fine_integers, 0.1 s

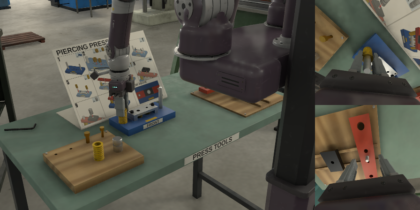R 451 -406 43, 0 0 -100, 100 -7 0, 64. L 470 125 45, -1 0 -100, 52 -85 0, 30. Base. Camera -466 813 594, 67 -61 -42, -68 -73 -2
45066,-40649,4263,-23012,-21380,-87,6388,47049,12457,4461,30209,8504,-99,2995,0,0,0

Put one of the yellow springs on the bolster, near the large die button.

45123,-40646,4244,-23008,-21377,-78,6388,46974,12508,4381,30227,8504,-127,3995,9,1,-1
